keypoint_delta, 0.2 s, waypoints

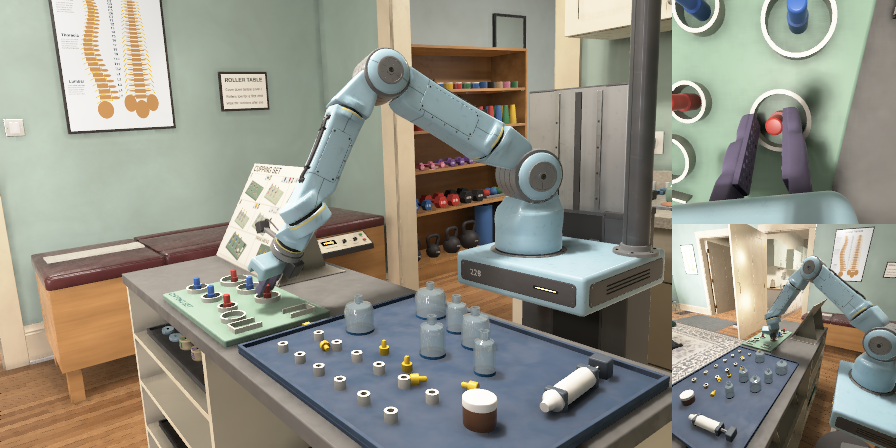R -160 327 1095, -47 82 33, 58 0 82, 21. Base. Camera 373, -1 18 98, 100 6 0

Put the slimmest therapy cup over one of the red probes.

R500499501501500500501500500 B500500500
